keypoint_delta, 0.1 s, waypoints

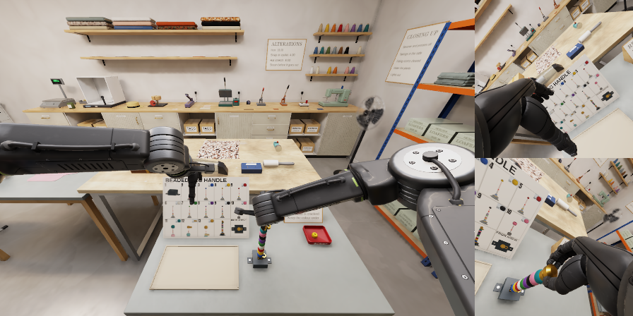R 95 485 365, -1 100 -1, 36 2 93, 18, tips 12 24 104, 20 54 105, 5 55 105, -8 36 47, -18 35 43. L -122 313 355, 0 100 0, 2 0 -100, 81, tips 13 10 103, 18 -89 104, 3 -90 105, -11 -90 102, -24 -88 86. Base. Camera 737, 0 51 86, 100 0 0

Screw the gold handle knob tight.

R499499499497501527511500477t502514496i498494498m500493498r500499501l500499500 L500500500500500500500500500 B501500500
